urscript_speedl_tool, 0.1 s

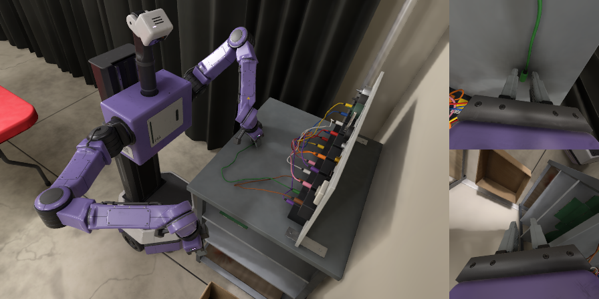R -4 843 378, 29 96 6, -19 0 98, 27. L 214 854 890, 35 90 26, -59 0 81, 27. Base. Camera 1674, 6 72 69, 100 -8 0

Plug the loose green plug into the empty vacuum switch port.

speedl(in_tool([0.000, 0.000, 0.000, 0.00, 0.00, 0.00]), a=5) # right
rq_move(180) # right
speedl(in_tool([0.001, -0.002, 0.005, 0.00, 0.00, 0.00]), a=5) # left
rq_move(181) # left
set_base([0.000, 0.000, 0.00])
